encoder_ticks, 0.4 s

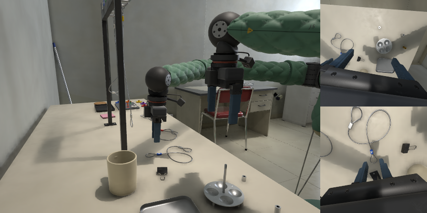R joints 95 13 -97 60 95 -85 46, 996 12 76, 4 1 -100, -1 100 1, 33. L joints 103 40 -91 91 99 -97 51, 849 204 210, 0 0 -100, 0 100 0, 110. Torso joints 458. Camera 1112 688 351, -19 -96 -23, -98 19 0
3131,2197,947,2731,3132,1081,2575,33,3216,2506,1012,3082,3177,948,2629,110,458

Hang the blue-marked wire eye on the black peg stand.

3118,2183,948,2700,3140,1061,2564,33,3216,2506,1012,3082,3177,948,2629,110,458
